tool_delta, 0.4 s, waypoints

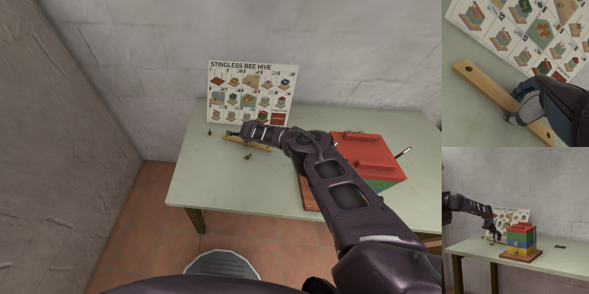R 123 631 510, 0 100 0, 34 0 94, 26, tips 13 19 105, 20 58 106, 6 58 106, -8 34 55, -18 33 50. Base. Camera 644, 0 80 60, 100 0 0

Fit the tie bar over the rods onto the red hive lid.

R500500490501500500485t501510498i499496498m500495498r500500498l501500498 B501500500
